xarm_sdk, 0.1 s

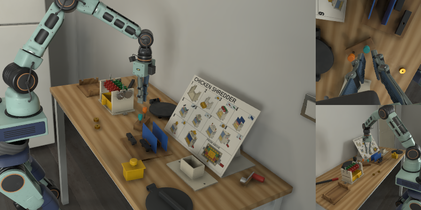R 529 -114 167, -1 0 -100, -87 -49 0, 18. Base. Camera -181 -1383 827, 48 77 -43, 86 -50 7
arm.set_servo_cartesian([528.6, -114.0, 167.4, 179.8, 0.3, -60.6])
arm.set_gripper_position(111)
base.move(0.0, 0.0, 0.0)

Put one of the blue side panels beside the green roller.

arm.set_servo_cartesian([532.8, -174.9, 155.4, 180.2, -0.3, -74.6])
base.move(0.1, 0.0, 0.0)
